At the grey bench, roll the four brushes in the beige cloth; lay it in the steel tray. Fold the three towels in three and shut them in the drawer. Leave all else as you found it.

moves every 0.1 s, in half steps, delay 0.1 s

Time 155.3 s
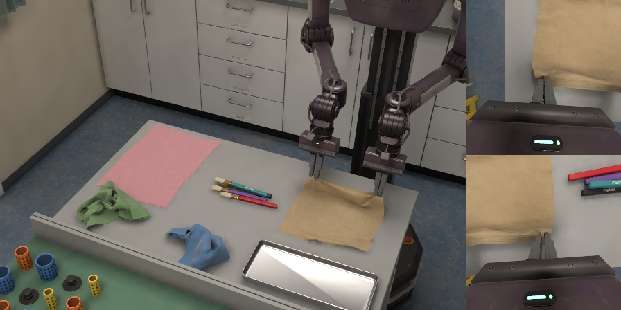C538 R555796596491598480409500542007e565730695 L599796575491598480409500542002e666730648

R516526537513500495500 L519526538512500493500
R516524537511500496500 L518524536513500495500
R517520534510500494500 L514520533511500496500
R516516532510500494500 L516518532510500494500
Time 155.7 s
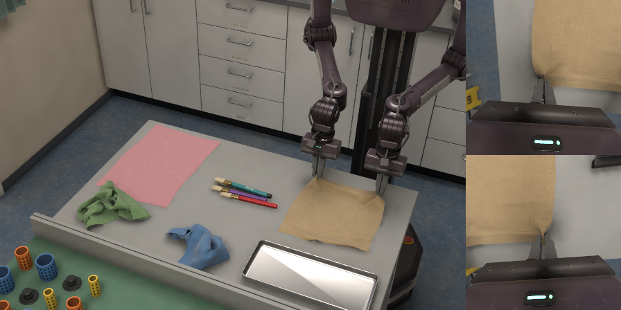C538 R559802604495599490409500542007e567730696 L603802583496599490409500542002e667730650

R514514529510500497500 L514514529509500495500
R508508518506500499500 L508506518
L502500508502500499500
hold
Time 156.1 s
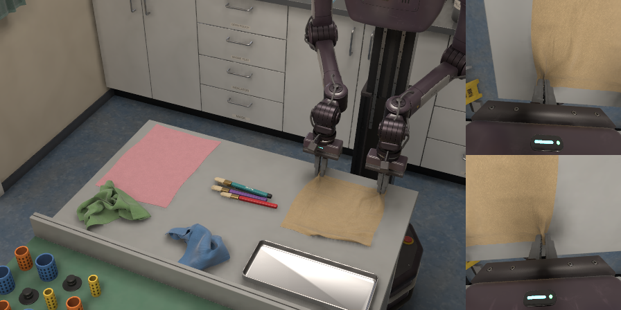C538 R562805610498600497409500542007e568729697 L605805589499600496409500542002e667729652

hold
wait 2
R501500502
hold
hold
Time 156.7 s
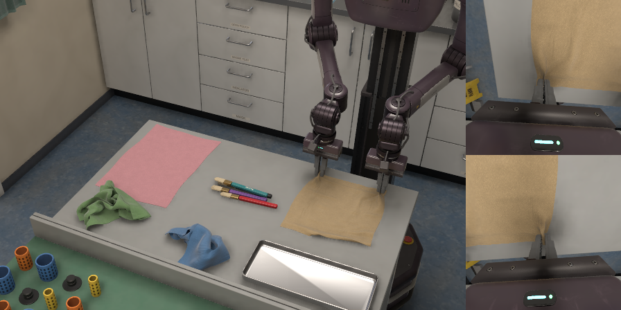C538 R561805610498600497409500542007e568729697 L605805589499600497409501542002e667729651

hold
R498498501500500500507 L503500501501500502510
R497498502500500500514 L504500500501500502516
R497498504 L506498499
R497500504499500498521 L506498499500500500524
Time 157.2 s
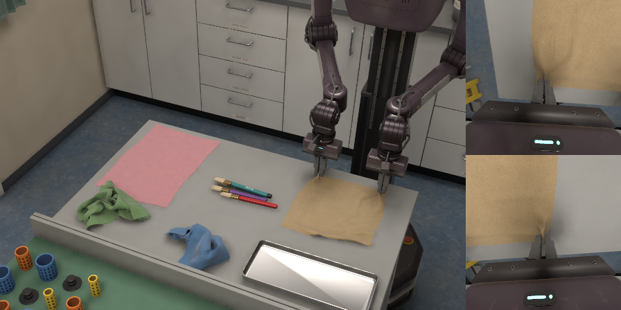C538 R561805610498600497409500542007e568729697 L606805589498600497409500542002e667729652

R496500505 L507500501
R497498504 L505500502
L503498501
hold
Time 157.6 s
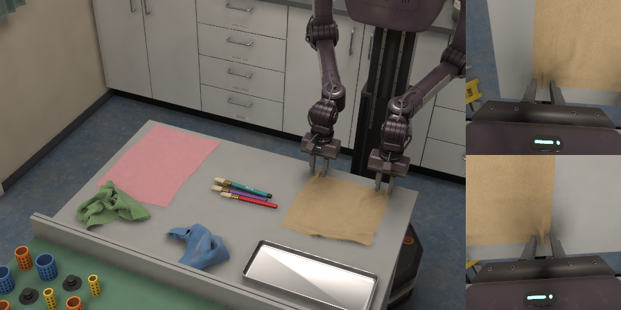C538 R560805610499600496409501542028e569729698 L607805589498600497409500542026e667729653

hold
R501480502501502502500 L501480502498500501503
R499460503501500502503 L501460502498500501504
R497454504501492502500 L503456501
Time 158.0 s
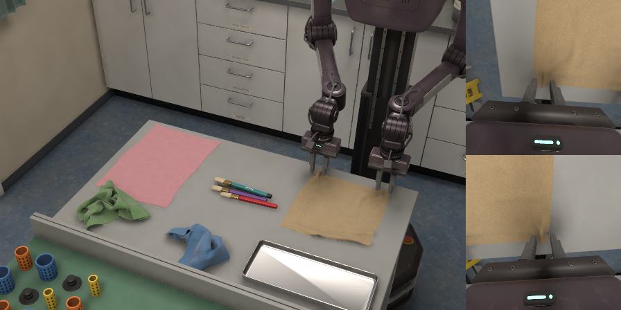C538 R560802610498600497410500543028e568729698 L607802589498600497409500542026e668729653

R497458502501482502500 L503460501
R488460500499474503500 L503462498497500499500
R483460498498466501500 L505464497496500500500
R476460497498462501500 L510466497497500502500
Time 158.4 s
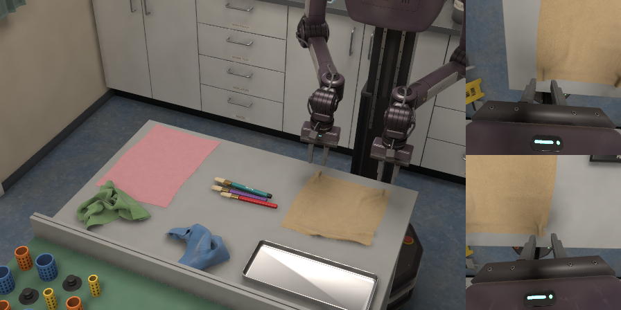C538 R558793610497600497404499528031e561729700 L608794588498600495409500542030e673729650

R470462496499462503500 L512468498
R462464494499464503500 L515470494498500501500
R454464491501464502503 L516470491497500502500
R449466490499464503500 L517472490497500502500
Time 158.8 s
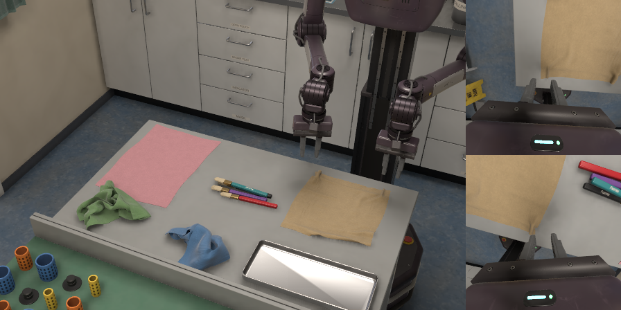C538 R551785609497600495400497500031e559729701 L610787587497600493409500542030e678728648

R443466488499464503500 L517474490497500502500
R439468488499464503500 L520478491
R439472488499466503500 L522480490497500499500
R462482494501478502500 L515488494
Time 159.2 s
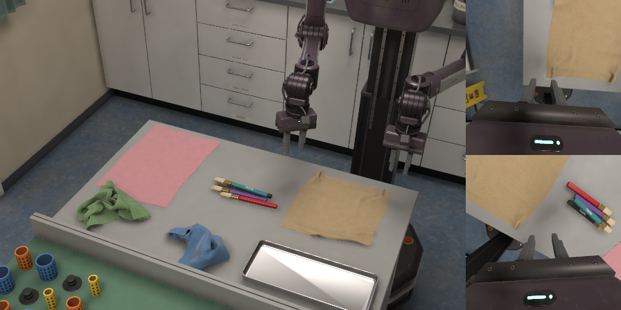C538 R538778606497600494404496472034e561730697 L614781584496600491409500542030e681728649

R488494500 L504496500498500501500
hold
L501498502
hold
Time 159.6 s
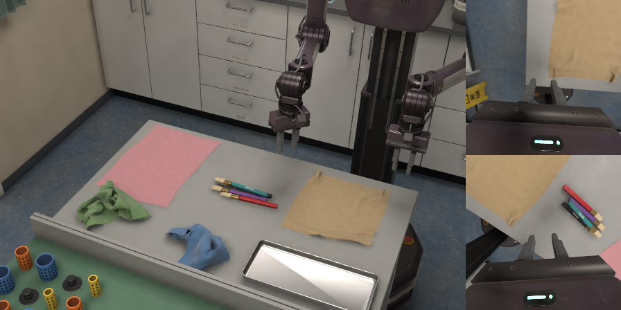C538 R534777605497600494406495466034e562730695 L615780584495599490409500542030e682727649

hold
hold
L500500500
R501498502
hold
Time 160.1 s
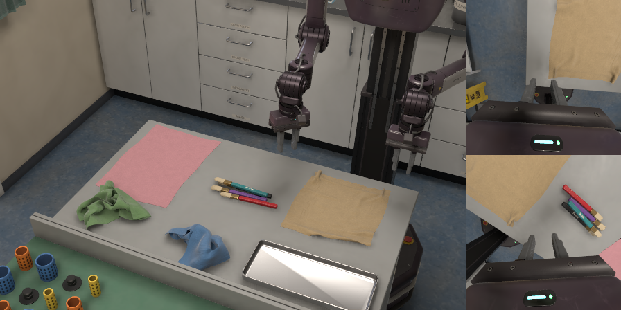C538 R534777605497600494406495466034e561730695 L615781583496599490409500542030e682727649

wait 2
B504500500
B513500500
B524500500
R497502495500500500500 B530500500
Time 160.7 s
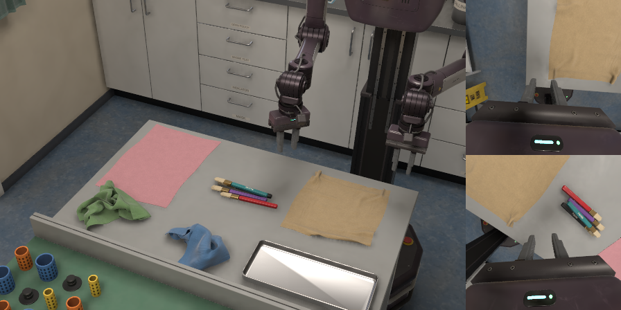C538 R534776604497600494406495466034e560730693 L615780582495599490409500542030e681727647

B527500500
B516500500
hold
hold
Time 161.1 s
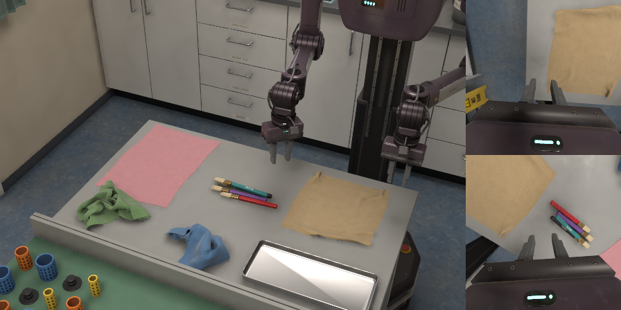C538 R528778592497600495406496466034e556730683 L609781570496599491409500542030e676727637

hold
hold
hold
hold
